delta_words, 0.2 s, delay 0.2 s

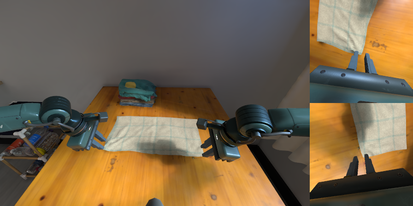R 180 404 270, -22 94 26, 7 -25 97, 20. L -202 407 302, 24 94 23, -1 24 -97, 20. Base. Head 0 36. Camera 1223, 0 59 81, 100 0 0

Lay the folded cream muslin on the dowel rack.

R left 5 up 27 tipnear 5 ccw 1 L right 4 up 27 away 4 tipnear 5 cw 1 B500500500 E500500
